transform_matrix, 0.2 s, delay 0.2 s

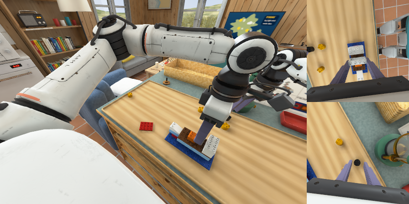R 656 -53 73, 12 15 -98, 78 -62 0, 46. L 398 32 119, 0 1 -100, -100 3 0, 63. Base. Camera 138 50 432, 61 45 -65, 59 -80 0
right matrix: 0.614 0.781 0.119 0.656 0.766 -0.625 0.152 -0.053 0.193 -0.002 -0.981 0.073; gripper: 0.046
left matrix: -0.032 -0.999 -0.001 0.398 -0.999 0.032 0.006 0.032 -0.006 0.001 -1.000 0.119; gripper: 0.063
base: 0.000 0.000 0.000

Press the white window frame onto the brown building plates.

right matrix: 0.613 0.781 0.120 0.656 0.766 -0.625 0.152 -0.052 0.193 -0.001 -0.981 0.073
left matrix: -0.034 -0.999 0.002 0.398 -0.999 0.034 -0.003 0.023 0.003 -0.002 -1.000 0.096; gripper: 0.047
